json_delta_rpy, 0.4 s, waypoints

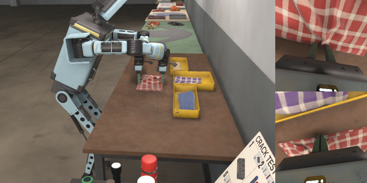R 562 -24 14, 0 0 -100, -2 -100 0, 2. L 394 -19 14, 1 0 -100, 0 -100 0, 26. Base. Camera 617 -1960 701, -11 92 -37, 99 12 -1

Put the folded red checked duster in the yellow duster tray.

{"right": {"position": {"x": -0.1, "y": -0.7, "z": -4.0}, "rotation": {"roll": -0.1, "pitch": 0.1, "yaw": 0.0}, "grip": 0.03}, "left": {"position": {"x": 0.1, "y": 0.1, "z": -4.0}, "rotation": {"roll": -0.1, "pitch": 0.5, "yaw": 0.0}, "grip": 0.19}, "base": {"forward": 0.1, "left": 0.1, "turn_left": 0.0}}
